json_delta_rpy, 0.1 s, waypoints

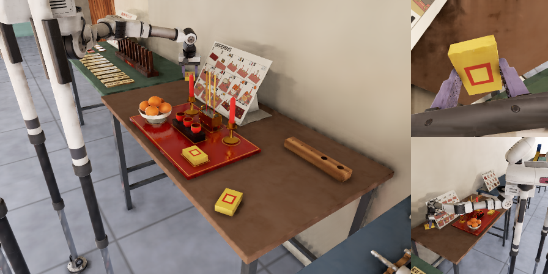R 929 69 82, 20 17 -97, -65 76 0, 54. Base. Camera -284 -1015 631, 68 54 -50, 63 -78 1

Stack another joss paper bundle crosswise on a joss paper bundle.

{"arm": {"position": {"x": -25.1, "y": -15.1, "z": 68.9}, "rotation": {"roll": -0.1, "pitch": 0.1, "yaw": -5.2}, "grip": 0.40}, "base": {"forward": 0.4, "left": 0.1, "turn_left": 0.0}}
